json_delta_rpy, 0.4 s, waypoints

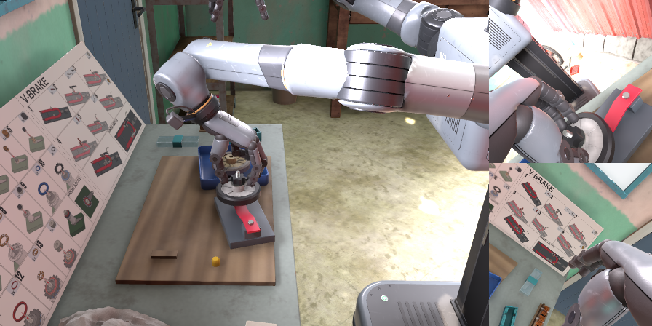R 576 -193 331, 0 0 -100, 100 0 0, 96, tips 17 -13 122, 29 106 123, 6 107 125, -18 107 121. L 569 155 97, 0 0 -100, 100 0 0, 35, tips 17 -21 124, 26 -72 125, 6 -72 125, -13 -41 61. Camera 521 952 581, 4 -87 -49, -100 -3 -1

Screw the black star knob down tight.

{"right": {"position": {"x": -0.5, "y": 0.6, "z": 0.0}}, "left": {"position": {"x": -0.5, "y": 0.3, "z": 0.4}, "rotation": {"roll": -0.3, "pitch": -0.1, "yaw": 49.8}, "thumb": {"thumb_x": 0.1, "thumb_y": -0.7, "thumb_z": 0.0}, "index": {"index_x": 0.3, "index_y": -0.9, "index_z": 0.0}, "middle": {"middle_x": 0.0, "middle_y": -0.6, "middle_z": 0.0}, "ring": {"ring_x": 0.0, "ring_y": 0.5, "ring_z": 4.4}}}
